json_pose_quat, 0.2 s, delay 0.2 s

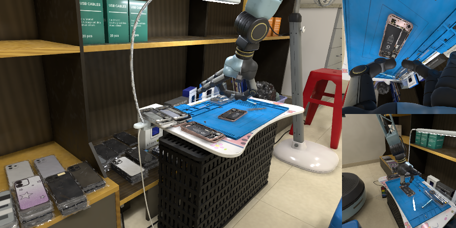R 812 59 72, 35 3 -94, 31 94 14, 12, tips 0 -19 158, 30 125 157, 0 16 160, -30 122 159. Camera -127 329 338, 94 -4 -34, -3 -100 3
{"arm": {"position": [0.812, 0.059, 0.072], "rotation": [0.174, 0.168, 0.969, 0.043], "gripper": 0.012, "thumb": [0.000, -0.019, 0.158], "index": [0.030, 0.125, 0.157], "middle": [0.000, 0.016, 0.160], "ring": [-0.030, 0.122, 0.159]}}

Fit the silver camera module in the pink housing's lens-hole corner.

{"arm": {"position": [0.841, 0.068, 0.080], "rotation": [0.212, -0.025, 0.977, 0.012], "ring": [-0.030, 0.126, 0.156]}}
